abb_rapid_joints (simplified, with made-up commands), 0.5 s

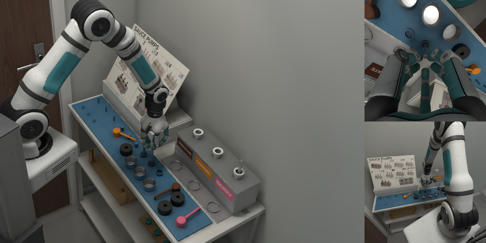R joints 20 34 116 0 30 -72, 499 -161 127, 0 0 -100, 62 79 0, 24, tips 0 -20 147, 19 -6 147, 12 16 147, -12 16 147, -19 -6 147. Torso joints 735. Base. Camera -564 -906 1330, 66 39 -64, 57 -82 9
MoveAbsJ [20.3,34.4,115.9,0.3,29.6,-72.3], v10, fine, tool0;
g_MoveTo 24.1;
Set_thumb [0.0,-20.3,147.0];
Set_index [18.7,-6.4,147.0];
Set_middle [11.9,16.1,146.6];
Set_ring [-11.6,16.1,146.7];
Set_little [-18.5,-5.9,146.5];
Set_torso [734.9];
Set_base [0.0,0.0,0.0];

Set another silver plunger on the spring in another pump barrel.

MoveAbsJ [20.3,38.3,114.9,0.4,26.7,-72.4], v60, fine, tool0;
g_MoveTo 23.4;
Set_thumb [0.0,-18.8,147.0];
Set_index [17.7,-5.8,147.0];
Set_middle [12.2,16.0,146.6];
Set_ring [-11.1,15.0,146.7];
Set_little [-18.2,-5.9,146.6];
Set_base [0.0,0.2,0.0];
